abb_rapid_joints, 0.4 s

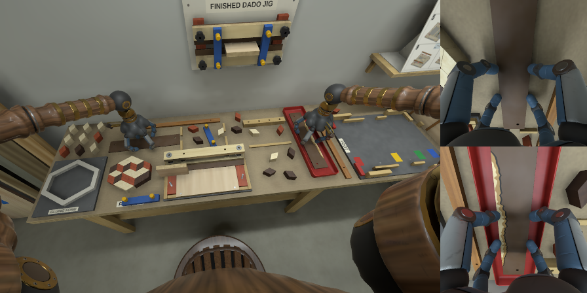R joints 67 90 -122 88 91 -57 -24, 634 -550 -1, 0 0 -100, 70 72 0, 86, tips 0 -52 179, 54 3 179, 3 54 179, -52 -3 178. L joints 48 82 -114 87 82 -65 -91, 712 319 -10, 0 0 -100, 70 72 0, 88, tips 0 53 178, 54 -2 178, 1 -54 179, -56 1 179. Torso joints 441. Base. Camera 108 -10 783, 55 -7 -83, -13 -99 0
T_ROB_R: MoveAbsJ [66.7,89.9,-122.5,88.4,90.9,-57.3,-24.2], vmax, fine, tool0;
T_ROB_R: g_MoveTo 85.9;
T_ROB_R: Set_thumb [0.0,-51.7,178.8];
T_ROB_R: Set_index [53.9,3.0,178.7];
T_ROB_R: Set_middle [2.9,53.7,178.9];
T_ROB_R: Set_ring [-52.3,-3.3,178.5];
T_ROB_L: MoveAbsJ [47.7,82.2,-114.4,87.1,82.5,-65.3,-91.4], vmax, fine, tool0;
T_ROB_L: g_MoveTo 87.6;
T_ROB_L: Set_thumb [0.0,53.4,178.3];
T_ROB_L: Set_index [54.0,-1.6,178.5];
T_ROB_L: Set_middle [1.3,-53.7,178.6];
T_ROB_L: Set_ring [-56.1,1.3,178.6];
Set_torso [441.5];
Set_base [0.0,0.0,0.0];

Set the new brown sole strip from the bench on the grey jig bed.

T_ROB_R: MoveAbsJ [66.8,90.0,-122.4,88.6,90.8,-57.3,-24.1], vmax, fine, tool0;
T_ROB_R: g_MoveTo 71.0;
T_ROB_R: Set_thumb [0.0,-45.5,177.0];
T_ROB_R: Set_index [44.4,0.3,176.0];
T_ROB_R: Set_middle [-0.2,42.9,176.6];
T_ROB_R: Set_ring [-43.6,-0.2,176.1];
T_ROB_L: MoveAbsJ [48.3,83.2,-113.5,88.5,83.1,-66.4,-91.2], vmax, fine, tool0;
T_ROB_L: g_MoveTo 71.0;
T_ROB_L: Set_thumb [0.0,47.8,177.7];
T_ROB_L: Set_index [46.5,0.0,176.6];
T_ROB_L: Set_middle [0.4,-44.9,177.1];
T_ROB_L: Set_ring [-46.5,-0.1,176.9];
